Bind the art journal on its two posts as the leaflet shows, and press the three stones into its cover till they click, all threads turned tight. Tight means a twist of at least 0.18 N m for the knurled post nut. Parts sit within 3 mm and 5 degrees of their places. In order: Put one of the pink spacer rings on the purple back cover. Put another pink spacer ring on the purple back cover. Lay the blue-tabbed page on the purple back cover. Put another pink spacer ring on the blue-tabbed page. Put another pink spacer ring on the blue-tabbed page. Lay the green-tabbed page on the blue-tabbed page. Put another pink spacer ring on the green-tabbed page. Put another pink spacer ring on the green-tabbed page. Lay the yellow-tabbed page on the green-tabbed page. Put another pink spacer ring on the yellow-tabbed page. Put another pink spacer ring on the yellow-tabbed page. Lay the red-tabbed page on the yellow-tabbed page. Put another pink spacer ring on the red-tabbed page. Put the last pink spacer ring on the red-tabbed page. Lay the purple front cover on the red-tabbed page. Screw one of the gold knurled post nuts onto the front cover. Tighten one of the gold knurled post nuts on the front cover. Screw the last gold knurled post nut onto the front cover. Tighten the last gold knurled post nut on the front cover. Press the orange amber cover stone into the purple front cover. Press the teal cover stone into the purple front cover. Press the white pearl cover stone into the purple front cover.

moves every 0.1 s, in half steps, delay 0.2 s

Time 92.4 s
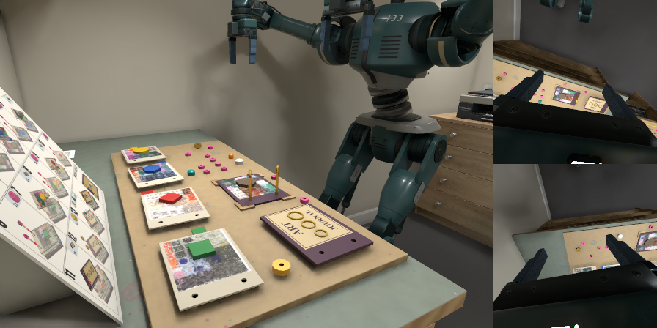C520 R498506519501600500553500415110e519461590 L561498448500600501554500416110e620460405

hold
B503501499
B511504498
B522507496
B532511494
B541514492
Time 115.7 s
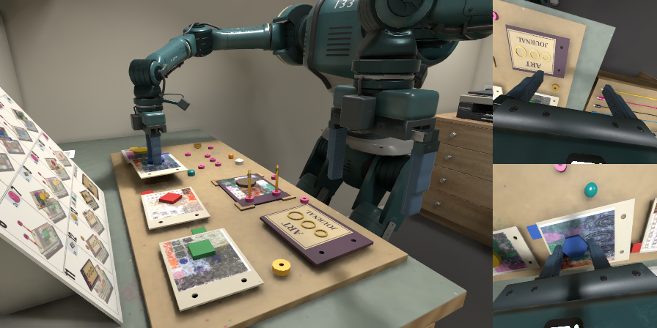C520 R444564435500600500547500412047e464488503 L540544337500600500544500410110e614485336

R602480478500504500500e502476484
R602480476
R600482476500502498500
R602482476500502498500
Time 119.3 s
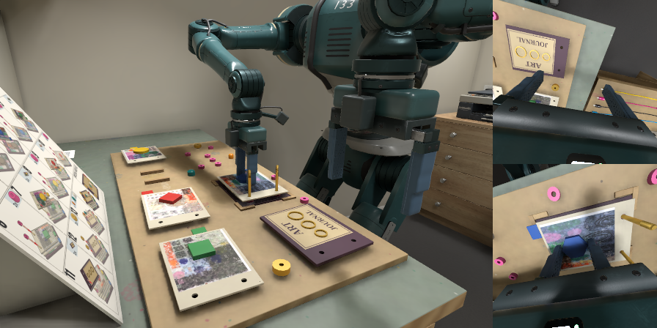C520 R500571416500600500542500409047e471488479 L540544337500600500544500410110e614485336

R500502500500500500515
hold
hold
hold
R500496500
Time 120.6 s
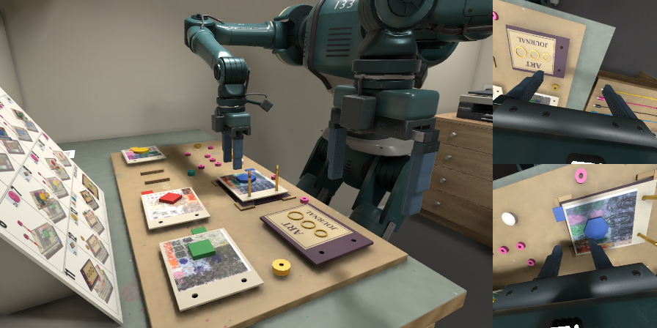C520 R491565426500600500543500410046e467484490 L540544337500600500544500410110e614485336

R431508571502500500500
R436508568
R450506554e499496550
R467504536500498500500e501492535 Le500496500
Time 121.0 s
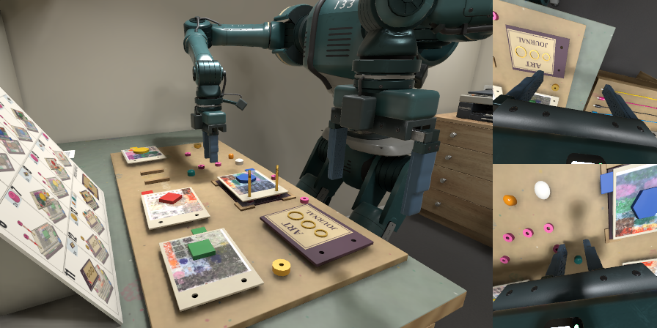C520 R476566442500600500543500410032e464483508 L540544337500600500544500410110e615485336

R481504518
hold
R500498500
hold
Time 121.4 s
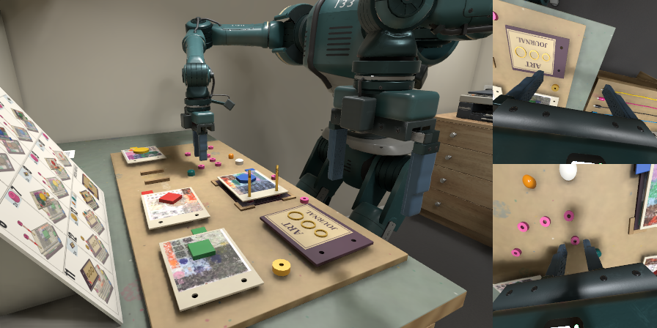C520 R470567448500600500544500410032e464483517 L540544337500600500544500410110e614485336

R500502500
R500514500
R500528500
R500534498
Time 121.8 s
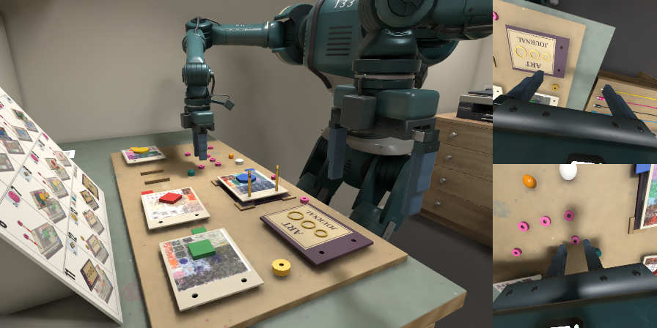C520 R470568448500600500544500410032e464482517 L540544337500600500544500410110e614485336

R502530498
R502518500
R500506502
hold
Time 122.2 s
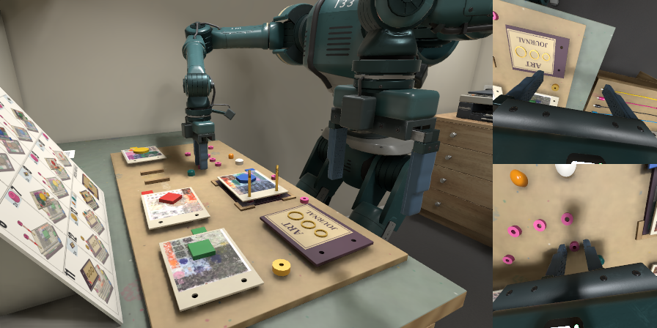C520 R470574448500600500544500410032e463486515 L540544337500600500544500410110e614485336

R500500500500500500481
hold
hold
hold
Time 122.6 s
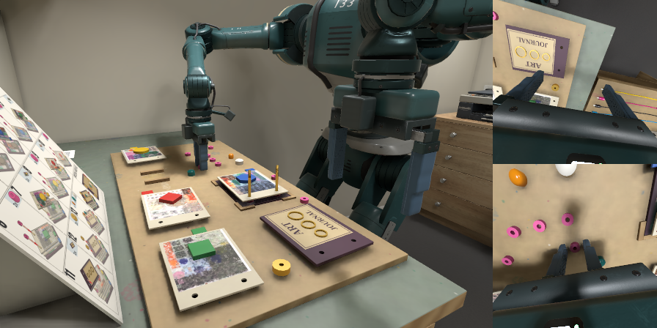C520 R470574448500600500544500410026e463486515 L540544337500600500544500410110e614485336

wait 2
R500498500500500500494
R500482500
R503462496
R513456476
